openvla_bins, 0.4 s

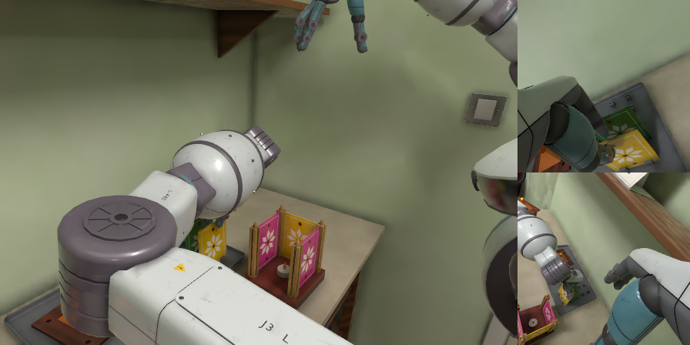R 174 -303 821, -4 93 37, -100 -2 -6, 119, tips 21 -14 152, 30 130 154, 6 130 155. L -121 121 910, -9 92 38, 91 22 -34, 5, tips 22 -39 153, 24 -76 155, 9 -54 93. Base. Camera 1411, 4 -93 -37

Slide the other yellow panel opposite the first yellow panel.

128 128 128 128 128 128 255 128 128 128 128 128 128 128 128 128 127 139 133 128 128 128 0 128 124 128 128 134 128 128 128 128 128 128 128
